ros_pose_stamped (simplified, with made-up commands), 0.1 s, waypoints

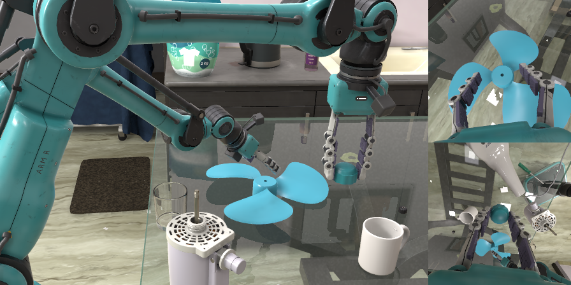R 588 -359 364, 0 0 -100, -74 67 0, 41. L 863 58 110, 71 0 -71, 0 -100 0, 88. Camera -105 -754 769, 62 65 -43, 73 -69 1
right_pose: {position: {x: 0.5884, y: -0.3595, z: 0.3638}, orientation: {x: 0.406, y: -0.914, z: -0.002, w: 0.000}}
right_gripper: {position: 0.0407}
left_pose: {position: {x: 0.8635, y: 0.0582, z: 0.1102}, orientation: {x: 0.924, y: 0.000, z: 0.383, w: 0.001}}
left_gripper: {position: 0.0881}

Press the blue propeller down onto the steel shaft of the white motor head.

right_pose: {position: {x: 0.5881, y: -0.3599, z: 0.3639}, orientation: {x: 0.406, y: -0.914, z: -0.002, w: 0.000}}
right_gripper: {position: 0.0310}
left_pose: {position: {x: 0.8774, y: 0.0581, z: 0.0703}, orientation: {x: 0.924, y: 0.002, z: 0.383, w: 0.002}}
left_gripper: {position: 0.0875}
